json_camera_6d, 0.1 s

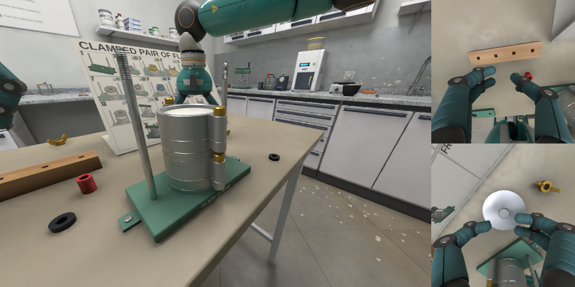R -54 -49 410, -1 91 41, 100 -2 6, 35, tips 0 -27 130, 12 25 130, -12 25 130. L -318 -30 188, 0 91 41, 82 -23 52, 25, tips 0 21 145, 12 -20 146, -12 -21 146. Base. Head -32 24. Camera 175, 0 -91 -41
{"right": {"position": [-0.054, -0.049, 0.410], "rotation": [-0.065, -0.412, 0.909, 0.998, -0.019, 0.063], "gripper": 0.035, "thumb": [0.000, -0.027, 0.130], "index": [0.012, 0.025, 0.130], "middle": [-0.012, 0.025, 0.130]}, "left": {"position": [-0.318, -0.030, 0.188], "rotation": [-0.571, -0.341, 0.747, 0.821, -0.232, 0.521], "gripper": 0.025, "thumb": [0.000, 0.021, 0.145], "index": [0.012, -0.020, 0.146], "middle": [-0.012, -0.021, 0.146]}, "base": [0.000, 0.000, 0.000], "head": [-0.552, 0.422]}

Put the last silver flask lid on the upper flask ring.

{"right": {"position": [-0.054, -0.027, 0.420], "rotation": [-0.065, -0.411, 0.909, 0.998, -0.020, 0.063], "gripper": 0.035, "thumb": [0.000, -0.027, 0.130], "index": [0.012, 0.025, 0.130], "middle": [-0.012, 0.025, 0.130]}, "left": {"position": [-0.318, -0.030, 0.188], "rotation": [-0.571, -0.340, 0.747, 0.821, -0.232, 0.522], "gripper": 0.025, "thumb": [0.000, 0.021, 0.145], "index": [0.012, -0.021, 0.146], "middle": [-0.012, -0.021, 0.146]}, "base": [0.000, 0.000, 0.000], "head": [-0.552, 0.422]}
